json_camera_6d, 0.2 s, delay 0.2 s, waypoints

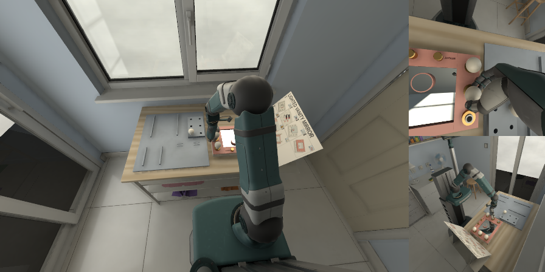R 75 -8 872, 35 10 93, -46 88 7, 33, tips 15 23 125, 24 71 126, 6 72 126. Base. Head -5 52. Camera 1528, 0 -62 -79
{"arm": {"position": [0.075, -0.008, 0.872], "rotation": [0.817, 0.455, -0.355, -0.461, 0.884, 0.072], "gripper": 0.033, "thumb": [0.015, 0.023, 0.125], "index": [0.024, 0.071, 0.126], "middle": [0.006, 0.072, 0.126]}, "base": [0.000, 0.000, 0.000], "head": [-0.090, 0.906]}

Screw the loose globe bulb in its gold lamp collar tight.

{"arm": {"position": [0.075, -0.008, 0.872], "rotation": [0.670, 0.585, -0.458, -0.593, 0.792, 0.145], "gripper": 0.018, "thumb": [0.017, 0.038, 0.121], "index": [0.023, 0.063, 0.124], "middle": [0.006, 0.061, 0.123]}, "base": [0.000, 0.000, 0.000], "head": [-0.090, 0.906]}
